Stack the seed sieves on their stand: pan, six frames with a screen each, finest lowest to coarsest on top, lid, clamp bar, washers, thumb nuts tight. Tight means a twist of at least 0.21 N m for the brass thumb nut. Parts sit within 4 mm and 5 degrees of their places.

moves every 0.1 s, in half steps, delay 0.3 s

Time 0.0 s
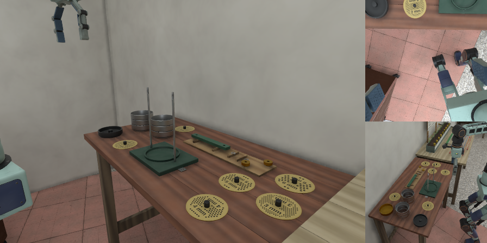C517 R408488452500600499581500441138e393427365

hold
B501501499
B503505497
B507509495
B511514492
B514518490
B517522487
B520525485
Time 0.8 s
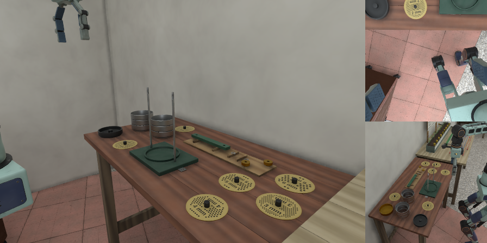C517 R408488454500600500580500440138e392427367

B522528483
B524531482
B526534480
B527535479
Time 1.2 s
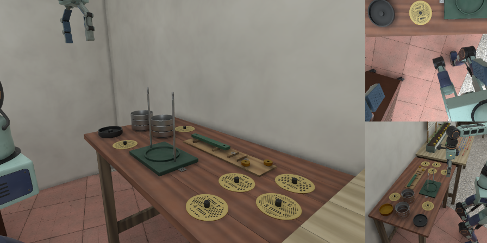C517 R409488464500600500578500437138e390427379

B529536478
B529536479
B528535479
B528535479
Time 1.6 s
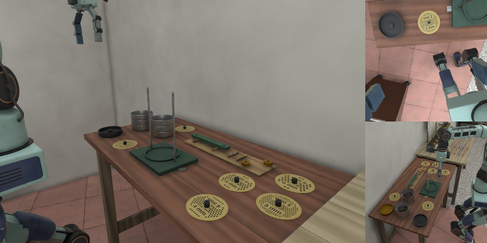C517 R411488481500600500574500433138e387427396

B527535479
B526533480
B524530482
B522528484
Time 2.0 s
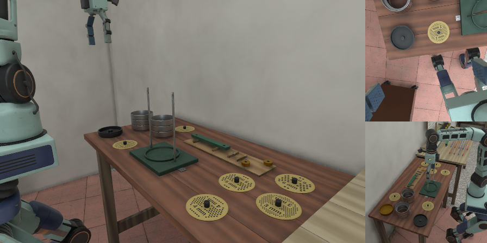C517 R415488498500600500569500428138e386427416

B520525485
B517521487
B513518490
B510513493
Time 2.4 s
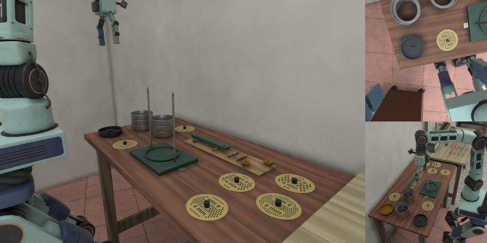C517 R420488514500600500565500424138e386427433

B507509495
B504505497
hold
hold
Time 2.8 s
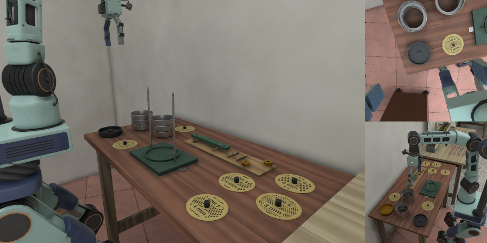C517 R422488523500600499563500422138e386427443

hold
hold
R500498500
R501488502
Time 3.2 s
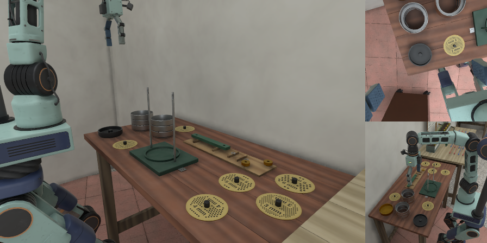C517 R423488524500600500562500422138e386427444

R507476507500496500500
R522472524500488500500
R539478539500480500500
R545498550500476500500
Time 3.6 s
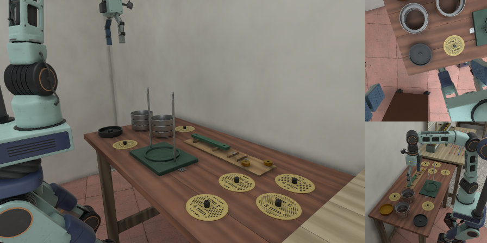C517 R423486524500600500562500422138e386427445

R547522549500476500500
R548550550500476500500
R549572552502476499500
R545586550502476499500
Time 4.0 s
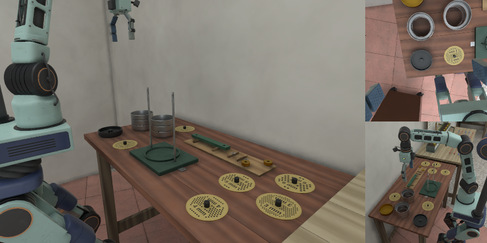C517 R431483533499600500574500432138e389430456

R542590545501478497500
R540594546501480497500
R539594544502480499500
R538598542502480499500
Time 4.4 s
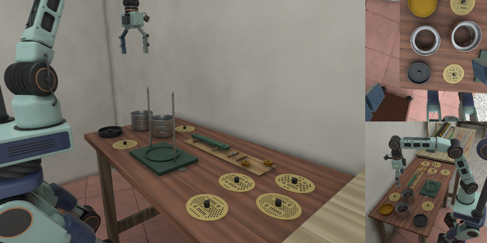C517 R441500544499600499585500447138e394435468

R537598541502480499500
R537594541502480499500
R537594541502480499500
R538596542502482499500
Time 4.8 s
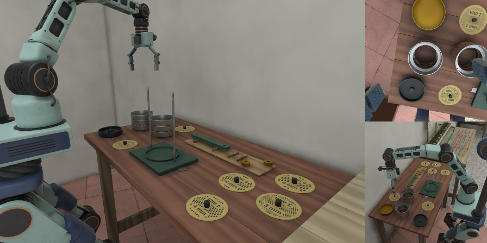C517 R450521553499600499592500461138e401443479

R538596542502482499500
R537596541503480498500e530562545
R537596541503480498500
R537594541502482499500
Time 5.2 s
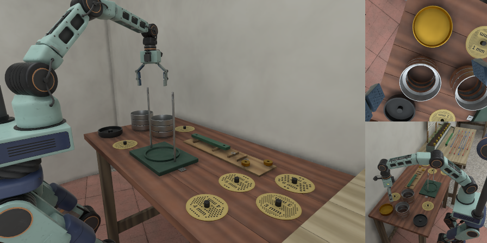C517 R458542563499600499597500475138e409454490

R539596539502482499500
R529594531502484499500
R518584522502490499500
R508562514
